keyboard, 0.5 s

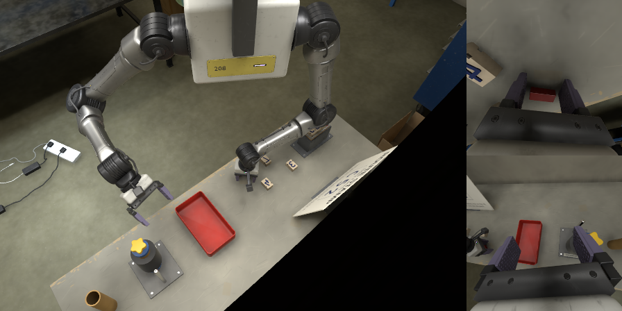R -228 933 388, 61 64 -47, -61 0 -80, 94. L 59 1237 661, 0 100 -1, -99 0 10, 58. Base. Camera 1251, 0 85 53, 100 0 0

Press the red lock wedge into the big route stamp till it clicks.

L> x25
